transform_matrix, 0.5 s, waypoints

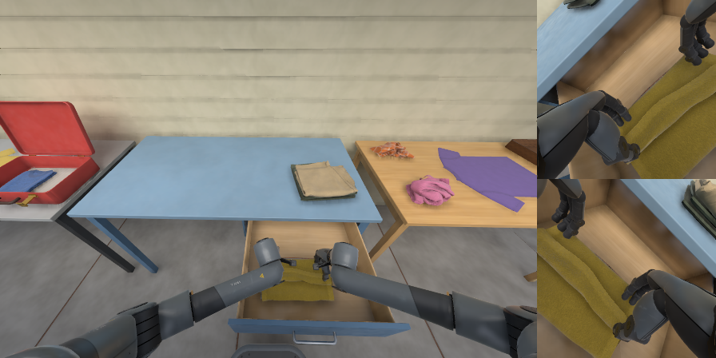R 412 -219 732, -33 -3 -94, 94 8 -33, 44, tips 17 17 124, 26 77 125, 6 78 124, -15 78 121. L 429 -18 731, -32 3 -95, -94 13 32, 43, tips 17 -17 123, 26 -76 125, 6 -77 125, -15 -79 121. Base. Head 0 43. Camera 133 0 1506, 73 0 -68, 0 -100 0
right matrix: -0.087 0.941 -0.328 0.412 0.996 0.082 -0.029 -0.219 -0.001 -0.330 -0.944 0.732; gripper: 0.044; thumb: 0.017 0.017 0.124; index: 0.026 0.077 0.125; middle: 0.006 0.078 0.124; ring: -0.015 0.078 0.121
left matrix: -0.137 -0.939 -0.316 0.429 -0.991 0.134 0.032 -0.018 0.012 0.317 -0.948 0.731; gripper: 0.043; thumb: 0.017 -0.017 0.123; index: 0.026 -0.076 0.125; middle: 0.006 -0.077 0.125; ring: -0.015 -0.079 0.121
base: 0.000 0.000 0.000
head: 0.000 0.750

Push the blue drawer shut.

right matrix: -0.086 0.940 -0.331 0.414 0.996 0.081 -0.028 -0.217 0.000 -0.332 -0.943 0.729; gripper: 0.046; thumb: 0.017 0.016 0.123; index: 0.026 0.079 0.125; middle: 0.006 0.079 0.125; ring: -0.016 0.078 0.121
left matrix: -0.125 -0.934 -0.335 0.431 -0.992 0.122 0.028 -0.020 0.015 0.335 -0.942 0.729; gripper: 0.046; thumb: 0.017 -0.015 0.123; index: 0.026 -0.078 0.125; ring: -0.016 -0.078 0.121
